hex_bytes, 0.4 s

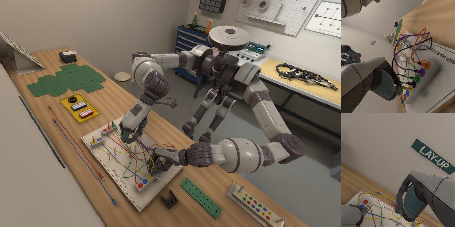R -101 525 397, -10 99 -10, -68 -14 -72, 0, tips 23 50 134, 28 64 136, 9 56 78. L -11 676 343, -52 77 -38, 72 15 -68, 0, tips 21 -46 153, 25 -66 155, 9 -56 79. Base. Camera 777, 7 67 74, 99 -11 0

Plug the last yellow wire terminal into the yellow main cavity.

800800800800800800FEF8008008008008008008008008007F07DF857800800800FFF800800800800800800800800800800800800
